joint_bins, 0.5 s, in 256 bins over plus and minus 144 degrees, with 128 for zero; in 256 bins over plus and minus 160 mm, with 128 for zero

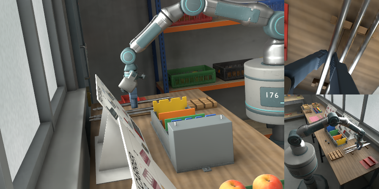R joints 65 65 64 0 50 -14, 330 -642 882, 0 -1 -100, 78 63 -1, 14. Torso joints 272. Base. Camera 1727 211 1343, -84 -48 -24, -47 88 -11

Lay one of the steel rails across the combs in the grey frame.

124 115 148 129 121 114 1 128 128 128 128
